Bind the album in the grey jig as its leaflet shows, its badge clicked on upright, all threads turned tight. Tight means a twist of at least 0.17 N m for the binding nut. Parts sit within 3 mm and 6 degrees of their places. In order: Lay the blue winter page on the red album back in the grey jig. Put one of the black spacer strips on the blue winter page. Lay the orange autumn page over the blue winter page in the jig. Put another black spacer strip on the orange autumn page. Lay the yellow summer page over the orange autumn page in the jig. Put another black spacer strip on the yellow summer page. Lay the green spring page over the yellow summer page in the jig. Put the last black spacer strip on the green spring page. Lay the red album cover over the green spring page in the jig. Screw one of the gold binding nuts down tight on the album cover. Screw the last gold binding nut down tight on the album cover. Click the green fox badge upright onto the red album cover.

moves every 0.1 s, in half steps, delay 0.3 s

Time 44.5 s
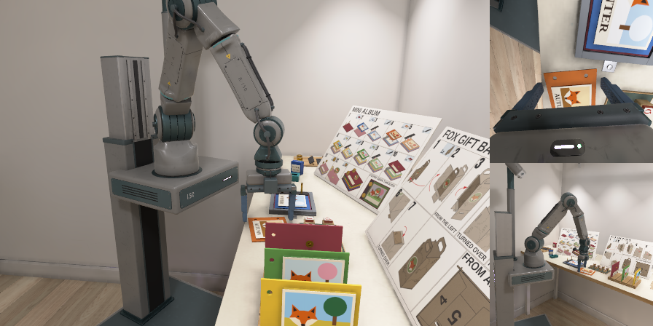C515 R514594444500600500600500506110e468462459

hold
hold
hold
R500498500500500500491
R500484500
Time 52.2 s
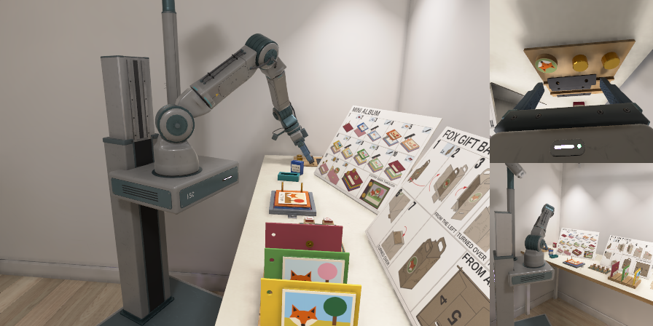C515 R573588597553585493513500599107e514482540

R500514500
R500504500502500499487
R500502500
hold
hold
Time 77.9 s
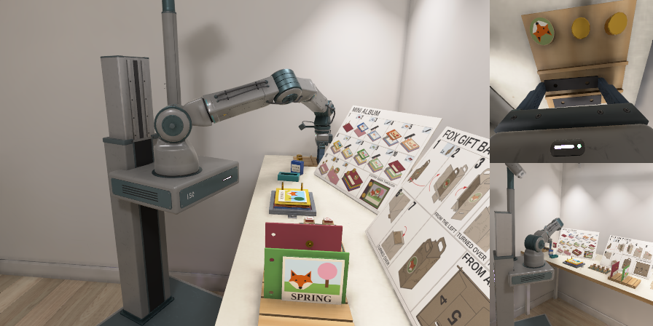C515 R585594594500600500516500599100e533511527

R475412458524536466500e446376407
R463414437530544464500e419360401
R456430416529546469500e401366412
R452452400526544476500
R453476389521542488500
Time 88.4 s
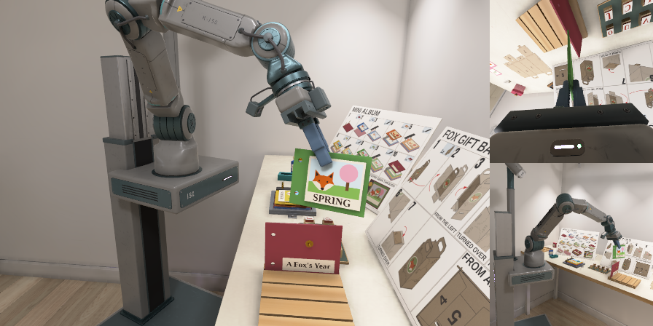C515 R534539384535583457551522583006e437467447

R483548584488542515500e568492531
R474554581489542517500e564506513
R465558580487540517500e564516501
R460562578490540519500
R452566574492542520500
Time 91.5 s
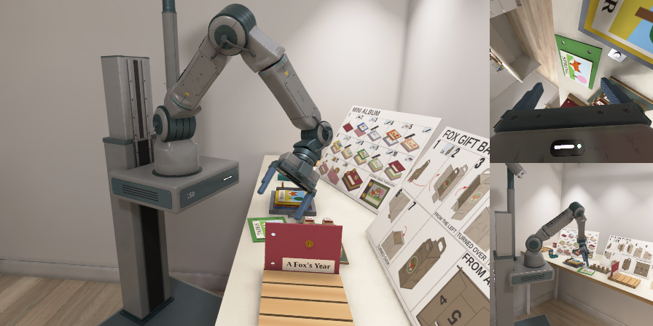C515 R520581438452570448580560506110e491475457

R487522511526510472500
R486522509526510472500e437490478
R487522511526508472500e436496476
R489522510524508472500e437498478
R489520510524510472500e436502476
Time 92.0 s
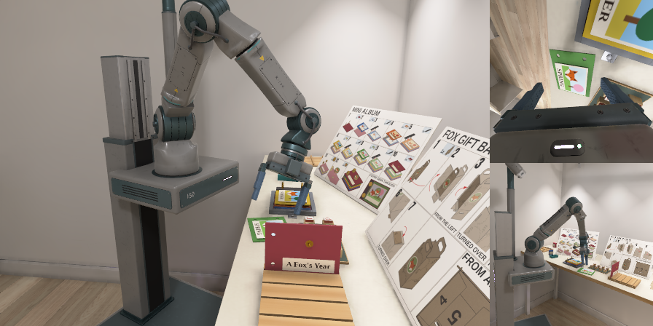C515 R518584441469590470593535510110e474468453

R489520510524508472500
R491516510520506478500
R494510506514504485500
R497504503508502493500
R498502501
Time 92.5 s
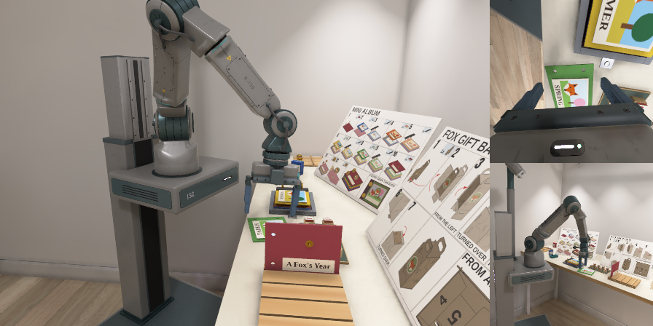C515 R515589443493600493599508508110e457468447

hold
hold
R500510500500498500500
R500520500499496498500
R500522500
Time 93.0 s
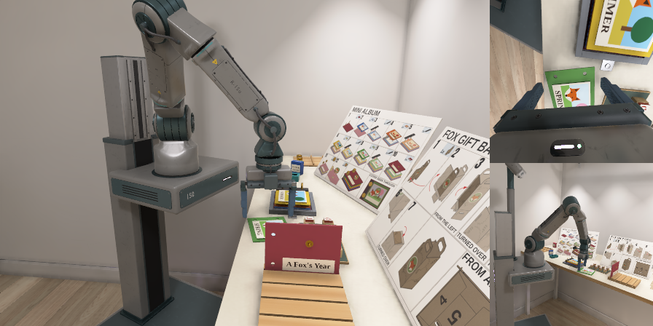C515 R514591444500600500600500507110e452469445

R498518501500498500500
R500512500
R500504500
R502502499500500500484
hold
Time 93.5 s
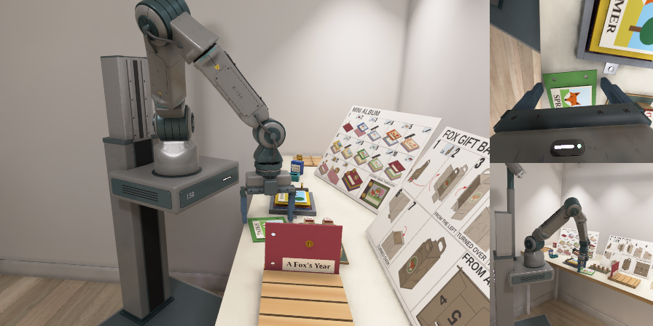C515 R514595444500600500600500509110e455472443

hold
hold
R500498500500500500491
R503484501
R506466504500502500500e486484514
R517450519498506501500e492476524
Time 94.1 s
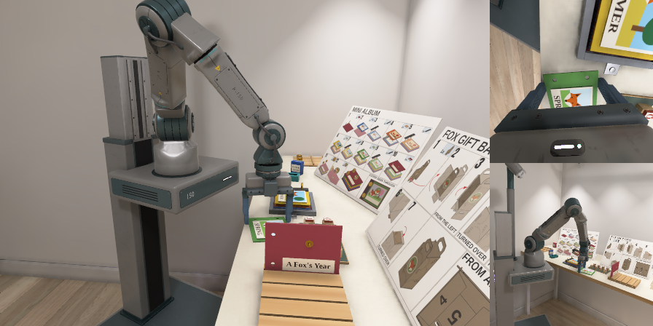C515 R514595444500600500600500509099e455472443

R532444537500512500500
R546450554500514500500
R554462564500514500500
R555476572501512502500e549490525
R553486577501512502500e552496522
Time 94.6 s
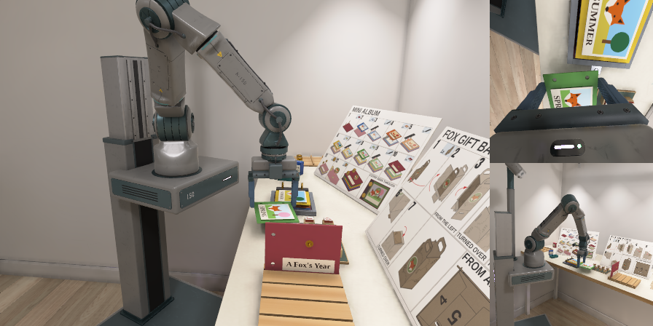C515 R519584450500600500600500502099e454467448

R547496579500514500500e553498524
R539500580500514500500e552498526
R524504563500510500500
R515504542502506499500
R505502521
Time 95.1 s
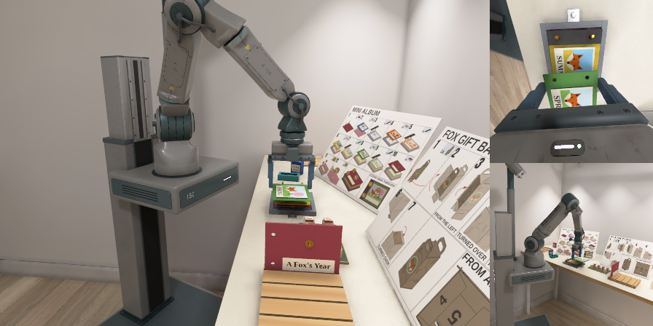C515 R534580473500600500599500488099e470463458

hold
hold
hold
R501500510492500501500
R502500523485500501500
R504500528484498502500
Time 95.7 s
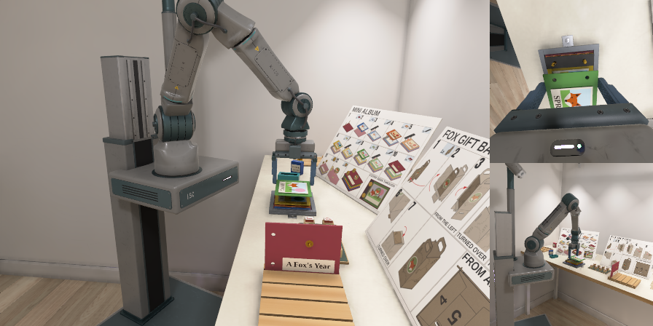C515 R536580479500600501599500486099e473463460

R502500523486498503500
R502500516492500503500
R501500510
R499502504
hold
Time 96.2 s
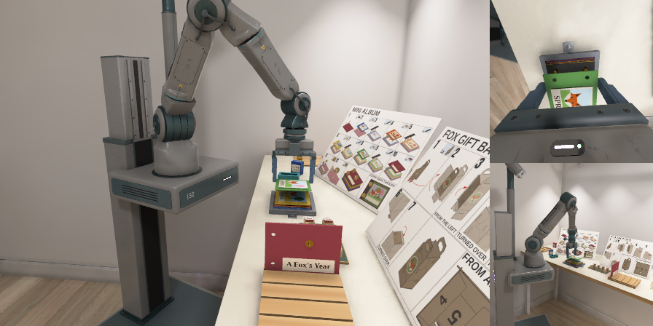C515 R537581484499599490599500486099e478461468

R500508500
R500514500
R500518500e512510492
R500518500e512510492
R500512500e509506495
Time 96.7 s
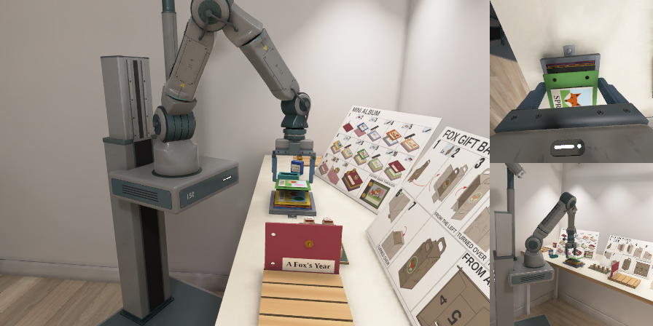C515 R537581485498599489599500486099e480461469

Re504502499
R498500501
hold
R500500500
R500504500506500498500
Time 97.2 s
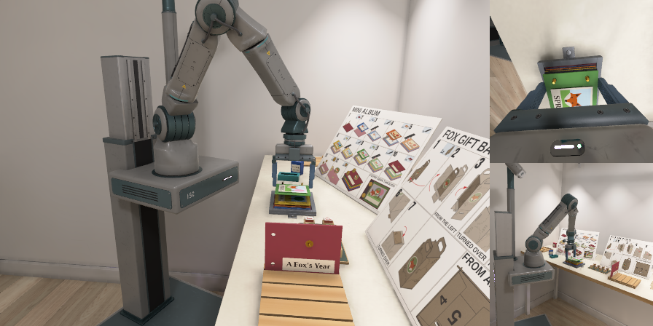C515 R537585485498599489599500486099e483463467

R500508500512500498500
R500510500516500498500
R502510499514500497500
R500506500508500497500
R500500500502500499511
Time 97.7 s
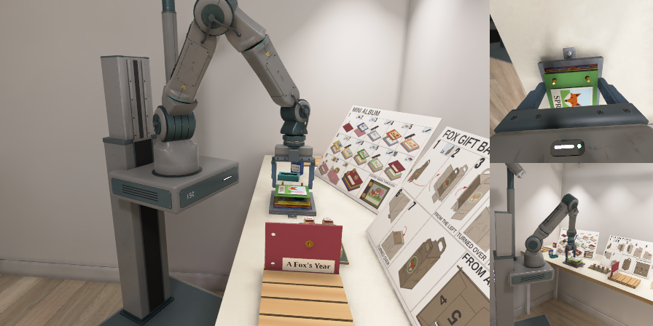C515 R536586485499600493599500486099e482464465

R500500500
hold
hold
hold
R500496500500492500500
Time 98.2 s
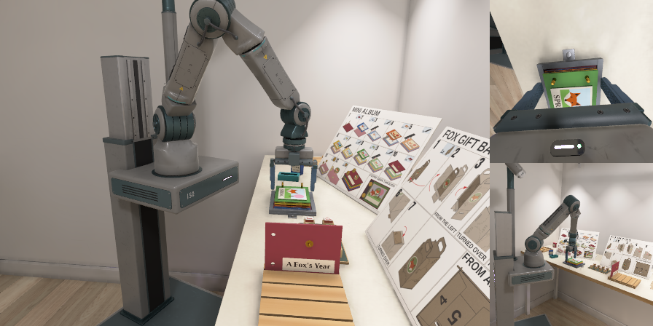C515 R537587485500600500599500486110e480466461

R500494500500482500500
R500490500502468499500e490508482
R500488500502454499500e485510476
R499488498500452500500e486510479
R501486504499456498500e491506486
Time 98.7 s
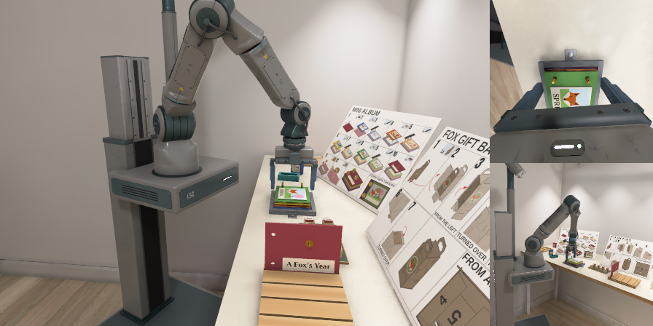C515 R537586485500600500600500496110e480466461

R516476522497466492500e493492505
R533464546497474484497e499480528
R550462576495476474500e508472548
R562464599497472467500e519470561
R565466613498470465500e523474566
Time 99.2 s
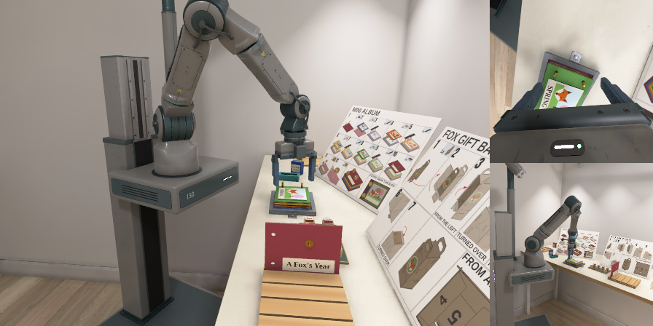C515 R539581488504600499594496534110e477467457

R560468617501472466500e526478567
R554470619502472470500e530484561
R553472621501470474500e536494555
R548476623502470480500e545508544
R544478625502470487500
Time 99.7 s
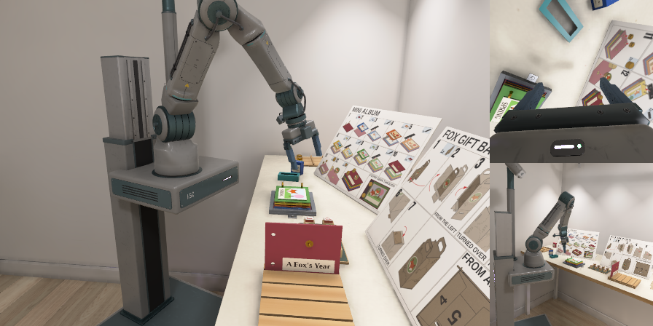C515 R557571520536593503575469559107e484459476

R542482625503470490500
R540486626501470491500e562532538
R540494626500470494500e570542541
R541502623496472499500e580556546
R546518618490472508500e593578552
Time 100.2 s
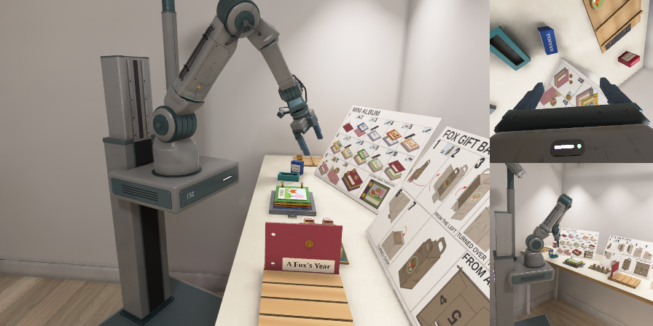C515 R568566551544588515553461575107e495462485

R549532610485472518500e599598565
R557550595480472526500e597618583
R561564576475472532500e586630599
R558568552477474531500
R554564534480478528500
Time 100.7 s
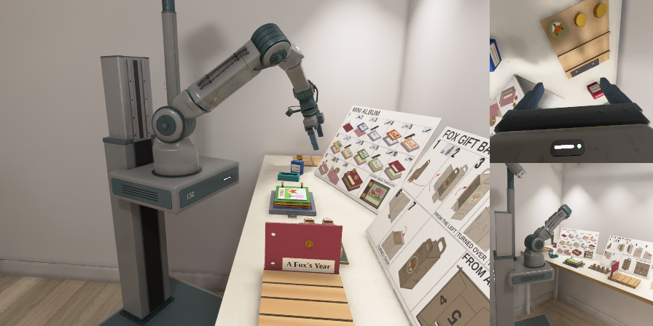C515 R580570583532593517534472590107e518481499

R545552518483482523500
R531540508489486517500
R517522500495494510500
R508506497497498503500
hold
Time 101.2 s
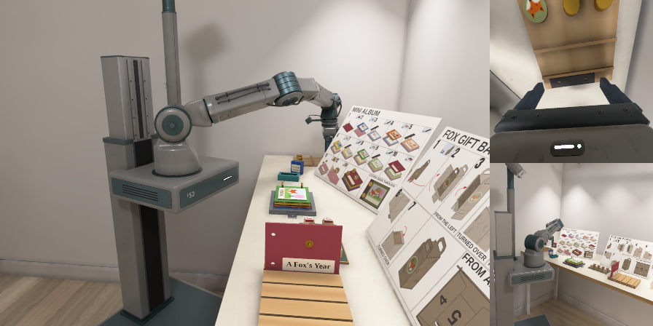C515 R594587594503600502517498598107e533513527

R502498499
hold
hold
hold
R500508500502500499500
